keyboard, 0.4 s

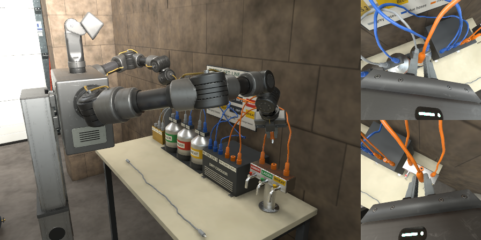R 356 415 1083, 28 82 49, 94 -13 -32, 15. L 51 418 1561, 62 78 6, -2 9 -100, 15. Base. Camera 785, -1 30 95, 100 2 0

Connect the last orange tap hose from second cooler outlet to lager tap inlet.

R> d15 f14 w13 i5 e4 j2 x9 L> d54 f21 s71 k3 q3 l2 x15
